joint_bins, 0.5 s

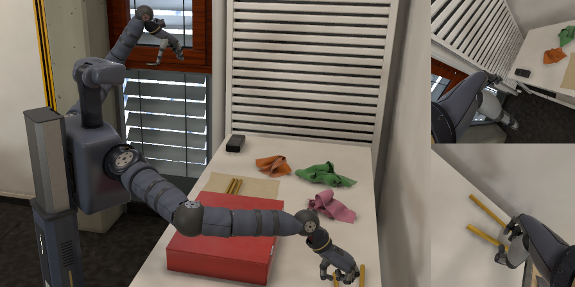R joints 119 95 -122 65 -104 51 -158, 403 -791 839, 0 1 -100, 68 -73 -1, 14, tips 17 26 106, 18 68 108, 6 43 74, -10 40 66, -21 39 60. L joints 117 38 -55 72 73 -115 28, 543 280 1270, 0 0 -100, -100 0 0, 96, tips 15 12 123, 21 -106 124, 4 -106 125, -13 -107 122, -28 -104 102. Torso joints 575. Base. Camera -597 -1512 1747, 57 73 -38, 79 -61 0

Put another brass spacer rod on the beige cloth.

127 127 126 126 131 125 125 37 128 128 128 128 128 128 128 128 128 128 128 128 128 128 128 128 128 128 128 128 128 128 255 128 128 128 128 128 128 128 128 128 128 128 128 128 128 128 128 128 128 128
